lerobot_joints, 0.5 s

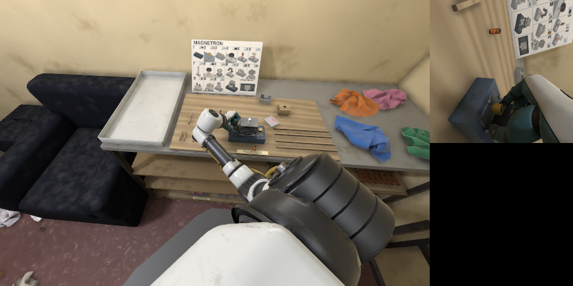R joints 11 16 87 -38 -92 25, 387 -480 73, -48 -46 -75, 70 -71 -1, 12, tips 15 28 125, 15 66 126, 6 43 74, -10 40 66, -21 39 59. Torso joints 442. Base. Head -41 53. Camera 49 -53 677, 45 -39 -80, -65 -76 0
{"j1.pos": 11.1, "j2.pos": 15.8, "j3.pos": 87.0, "j4.pos": -37.5, "j5.pos": -91.9, "j6.pos": 25.0, "grip.pos": 13, "thumb_x.pos": 15.0, "thumb_y.pos": 27.6, "thumb_z.pos": 124.6, "index_x.pos": 15.0, "index_y.pos": 66.2, "index_z.pos": 125.7, "middle_x.pos": 6.2, "middle_y.pos": 43.2, "middle_z.pos": 74.0, "ring_x.pos": -9.8, "ring_y.pos": 40.4, "ring_z.pos": 66.1, "little_x.pos": -21.1, "little_y.pos": 39.4, "little_z.pos": 59.0, "t1.pos": 442.3, "forward.pos": 0.0, "left.pos": 0.0, "turn_left.pos": 0.0, "pan.pos": -40.7, "tilt.pos": 53.1}

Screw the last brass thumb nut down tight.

{"j1.pos": 17.9, "j2.pos": 14.6, "j3.pos": 78.0, "j4.pos": -39.1, "j5.pos": -89.0, "j6.pos": 25.4, "grip.pos": 11, "thumb_x.pos": 15.0, "thumb_y.pos": 28.7, "thumb_z.pos": 124.6, "index_x.pos": 14.9, "index_y.pos": 65.1, "index_z.pos": 125.3, "middle_x.pos": 6.1, "middle_y.pos": 43.9, "middle_z.pos": 74.5, "ring_x.pos": -9.9, "ring_y.pos": 39.8, "ring_z.pos": 65.9, "little_x.pos": -20.8, "little_y.pos": 39.4, "little_z.pos": 59.1, "t1.pos": 442.3, "forward.pos": -0.3, "left.pos": 0.0, "turn_left.pos": 0.0, "pan.pos": -40.6, "tilt.pos": 53.1}
